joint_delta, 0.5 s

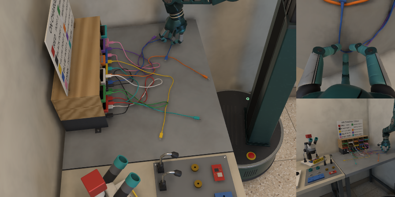R joints 16 3 74 6 -96 15, 374 -87 24, 29 -17 -94, 80 -50 34, 24, tips 0 -21 153, 17 10 152, -17 10 152. Torso joints 825. Base. Camera 245 1081 1058, 13 -61 -78, -99 -14 -6

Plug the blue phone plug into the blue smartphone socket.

R553538445477515450503t500496502i500500500m500500500 B500500500
